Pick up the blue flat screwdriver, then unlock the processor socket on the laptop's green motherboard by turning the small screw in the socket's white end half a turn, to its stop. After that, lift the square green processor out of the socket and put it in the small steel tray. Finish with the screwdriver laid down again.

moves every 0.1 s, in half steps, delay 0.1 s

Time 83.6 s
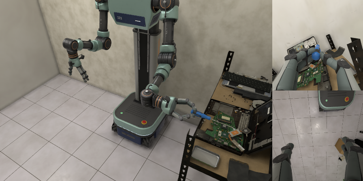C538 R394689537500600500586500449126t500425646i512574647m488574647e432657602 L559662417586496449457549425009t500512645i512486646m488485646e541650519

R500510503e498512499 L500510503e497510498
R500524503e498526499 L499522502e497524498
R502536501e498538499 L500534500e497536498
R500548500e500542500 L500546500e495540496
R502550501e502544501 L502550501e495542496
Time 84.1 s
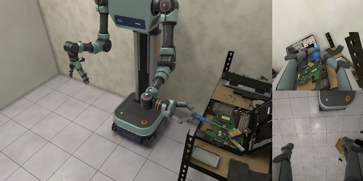C538 R394695537500600500586500449126t500425646i512574647m488574647e432662602 L559669417586496449457550425009t500512645i512486646m488485646e541655518

R500548503e500544500 L500546503e497542498
R500542503e498542499 L500540503e497542498
R499540502e498542499 L500540503e498542499
R500540500e498542499 L500540503e497542498
R500540500e498542499 L499538502e497540498
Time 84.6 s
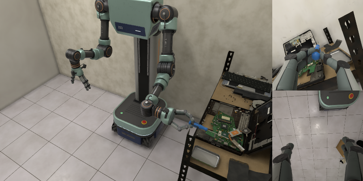C538 R394708537500600500586500449126t500425646i512574647m488574647e432674602 L559681417586496449457549425009t500512645i512486646m488485646e540666518

R500540503e498542499 L499538502e497540498
R500538503e498542499 L502536501e498540499
R500538503e498542499 L502536501e500540497
R502538501e500542497 L500538503e498542499
R500538500e500542497 L500538503e498542499
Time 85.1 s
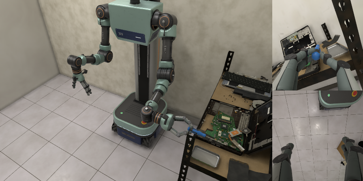C538 R394719537500600500586500449126t500425646i512574647m488574647e432685602 L559692417586496449457549424009t500512645i512486646m488485646e540677518

R500536500e497540498 L500536503e498540499
R500530503e497540498 L502528501e501540498
R500516503e498530496 L502516501e501530498
hold
hold
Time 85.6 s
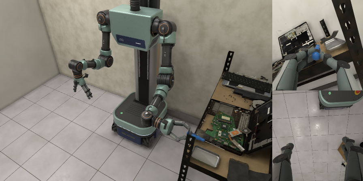C538 R394726537500600500586500449126t500425646i512574647m488574647e432695602 L559700417586496449457549424009t500512645i512486646m488485646e541687518

hold
hold
L499498502
L499502502
L499512502501500498500
L499522502
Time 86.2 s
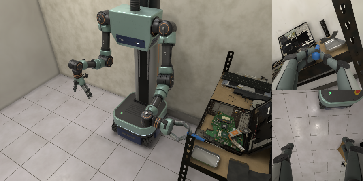C538 R394726537500600500586500449126t500425646i512574647m488574647e432695602 L559700417586496449457550425009t500512645i512486646m488485646e541687518

L497524500
L499520502
L499514502
L500508503t500488495i500512495m500512496
Lt500499500i500501500m500501500
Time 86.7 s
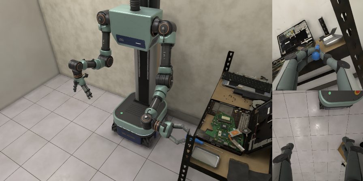C538 R394726537500600500586500449126t500425646i512574647m488574647e432695602 L558706417586496449457550425009t500512645i512486646m488485646e539687517

Lt500501500i500499500m500499500
Lt500502500i500497500m500497500
Lt500503500i500496500m500496500
Lt500509500i500492500m500492500
Lt500517500i500483500m500483500
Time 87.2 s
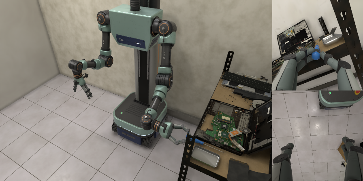C538 R394726537500600500586500449126t500425646i512574647m488574647e432695602 L558706417586496449457550425015t500515645i512483646m488482646e539687517

Lt500514500i500486500m500487500
Li500492500m500493500
Li500499500
Lm500501500
Lt500501500
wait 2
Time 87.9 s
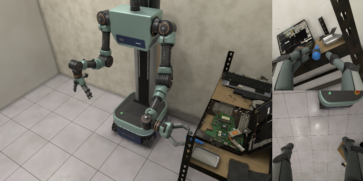C538 R394726537500600500586500449126t500425646i512574647m488574647e432695602 L558706417586496449457550425044t500531646i512470646m488469646e539687517

L496494505507500508500
L494490511512500517500
L493486515517498523500
L492484517520498526500
L491484515522500527500
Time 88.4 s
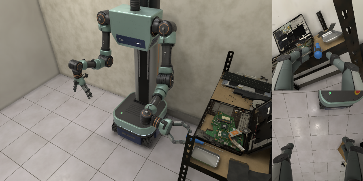C538 R394726537500600500586500449126t500425646i512574647m488574647e432695602 L557705419586512450451552429044t500531646i512470646m488470646e541688520

L494484518522500527500
L501484521522500527500
L507482523520502526500
L511484521519502522500
L511486519517502521500
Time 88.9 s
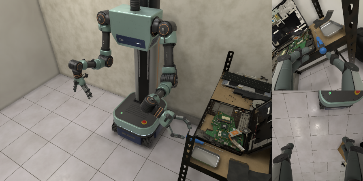C538 R394726537500600500586500449126t500425646i512574647m488574647e432695602 L557702424578542454438551441044t500531646i512470646m488470646e547688520

L511492509
L514494498
L521498489
L528498484500500500500
L533496483
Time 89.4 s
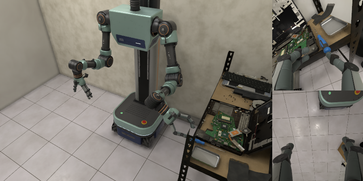C538 R394726537500600500586500449126t500425646i512574647m488574647e432695602 L561701424575550456434550444044t500531646i512470646m488470646e554687518

L533498483
L529498485
L524496488
L508486496
L496472505
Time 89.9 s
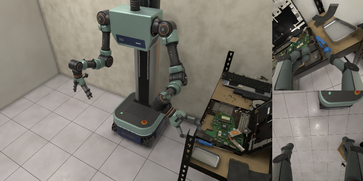C538 R394726537500600500586500449126t500425646i512574647m488574647e432695602 L568701420575550456434550444044t500531646i512470646m488470646e560683515

L497452510502500504500
L506438512505500509500
L511432511507500510500
L513438510505500509500
L510460507504500505500
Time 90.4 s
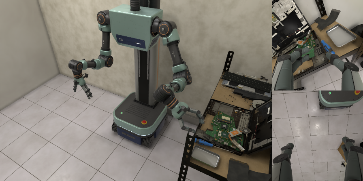C538 R394726537500600500586500449126t500425646i512574647m488574647e432695602 L569688422572556458431548446044t500531646i512470646m488470646e566680512

hold
hold
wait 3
Lt500506502i500493502m500494502
Lt500518504i500479504m500482504
Lt500535502i500470502m500466502
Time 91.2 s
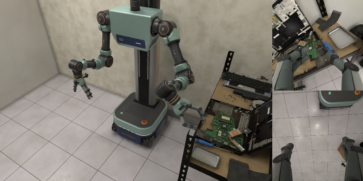C538 R394726537500600500586500449126t500425646i512574647m488574647e432695602 L570685422571557459430548447046t500532646i512469647m488469647e569677510

Lt500535499i500463498m500464499
Lt500527496m500476497
Lt500514497i500483497m500485497
Lt500507498
Lm500496499
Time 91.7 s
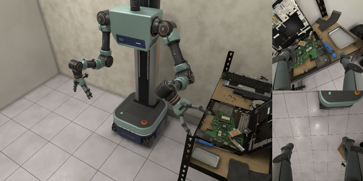C538 R394726537500600500586500449126t500425646i512574647m488574647e432695602 L570685422571557459430548447126t500572646i512428647m488430648e569677510

Lt500497499i500505500m500503499
L504500501507504500500t500488500i500512500m500512500
L510502500516512499500i500512500
L518506499530522498500t500489500i500511500m500511500
L526510500539530495500t500493499i500511499m500510499
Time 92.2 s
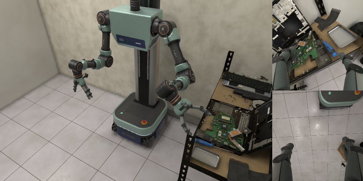C538 R394726537500600500586500449126t500425646i512574647m488574647e432695602 L571685422569559459428551452112t500565646i512436647m488436647e571676509

L531510499544536496500t500494500i500511500m500510500
L531512499548538497500t500495500i500511500m500511500
L531512499548542497500t500494500i500512498m500512499
L530510498547544498500t500493499i500512494m500511496
L531510499543546500500t500492500i500512490m500512491
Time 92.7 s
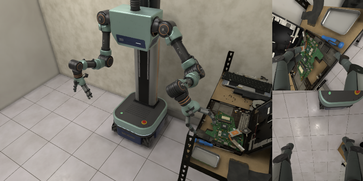C538 R394726537500600500586500449126t500425646i512574647m488574647e432695602 L578689421560572465423564500087t500556646i512452646m488451647e583667508

L530510500543546500500t500492500i500513486m500513485
L529508502540548501500t500491496i500511489m500512487
L526508500539550502500t500491493i500504493m500509492
L528508499538552504500t500491490i500503498m500503498
L528508499536554502500t500488487m500502499
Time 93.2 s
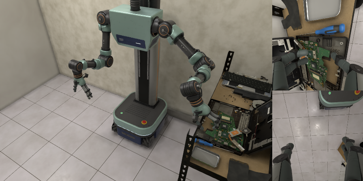C538 R394726537500600500586500449126t500425646i512574647m488574647e432695602 L586693421546584472436553555055t500543643i512470631m488470631e594655507

L527506501533554503500t500489491i500501500
L526504502531552506500t500493500i500504499m500505499
L526502502528552506500t500505504i500501500m500501500
L524502501525552507500t500502499
L522504501522550507500t500499495m500498500
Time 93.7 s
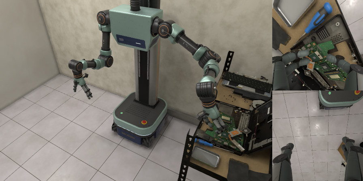C538 R394726537500600500586500449126t500425646i512574647m488574647e432695602 L593695420530593481470529591041t500531634i512473630m488474630e600645507

L522502501520548507500t500496495
L522502501520548507500t500499499i500502500m500501500
L522500501518548509500t500498499i500499500m500499500
L520500503515548509500i500499500
L520500503514548508500i500499500m500499500
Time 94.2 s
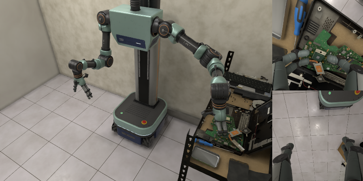C538 R394726537500600500586500449126t500425646i512574647m488574647e432695602 L598697420516598488512510599041t500531630i512473631m488473630e600642506

L519498502513548510500
L518500503511546511500
L518500503510542510500
L516498502508538509500
L512496501507530508500
